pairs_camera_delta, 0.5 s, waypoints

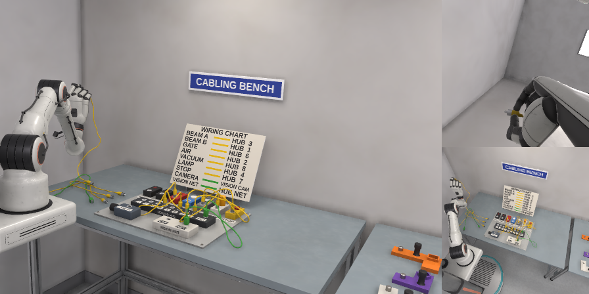R -680 -279 2120, 14 -66 74, -7 -75 -66, 1, tips 24 50 155, 26 81 157, 9 64 89, -14 61 80, -31 59 73. Base. Camera 671, 6 -97 -22

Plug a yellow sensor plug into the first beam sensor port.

position x=+128 y=+6 z=+12 rotation rx=-8.7 ry=+9.1 rz=+31.6 grip=-1 thumb thumb_x=+1 thumb_y=+6 thumb_z=-2 index index_x=+1 index_y=-5 index_z=-3 middle middle_x=+0 middle_y=+0 middle_z=+1 ring ring_x=+0 ring_y=+0 ring_z=+0 little little_x=+1 little_y=-1 little_z=+1
